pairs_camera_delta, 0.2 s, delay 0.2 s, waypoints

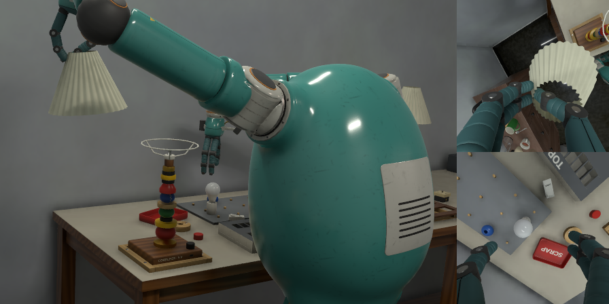R -49 39 2014, -8 98 20, -18 18 -97, 108, tips 0 -63 146, 12 61 147, -12 62 147. L -341 -207 1432, -28 95 16, 96 26 14, 0, tips 0 8 145, 12 -7 147, -12 -6 147. Base. Camera 601, 7 -98 -19

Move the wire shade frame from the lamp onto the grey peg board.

R: position x=-20 y=-45 z=-90 rotation rx=-0.1 ry=+1.0 rz=+0.1 grip=-38 thumb thumb_x=+0 thumb_y=+16 thumb_z=+0 index index_x=+0 index_y=-26 index_z=-12 middle middle_x=+0 middle_y=-25 middle_z=-10 | L: position x=+0 y=+0 z=+0 rotation rx=-0.1 ry=+0.3 rz=+0.2 thumb thumb_x=+0 thumb_y=-7 thumb_z=-3 index index_x=+0 index_y=+5 index_z=-2 middle middle_x=+0 middle_y=+6 middle_z=-2 | base forward=+0 left=+0 turn_left=+0.0
